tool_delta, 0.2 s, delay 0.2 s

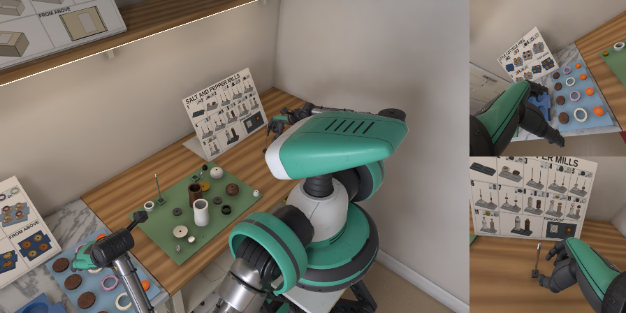R 165 954 1246, -39 90 -20, -44 1 90, 21, tips 15 22 124, 16 71 125, 6 44 74, -10 40 66, -21 39 59. L -334 798 481, 0 100 0, 88 0 -47, 96, tips 15 12 123, 21 -106 124, 4 -106 125, -13 -107 122, -28 -104 102. Base. Camera 1037, 0 65 76, 100 0 0

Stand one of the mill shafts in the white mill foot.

R503499521500500500495t500504500i500497500m500500500r500500499l500500500 L500500500
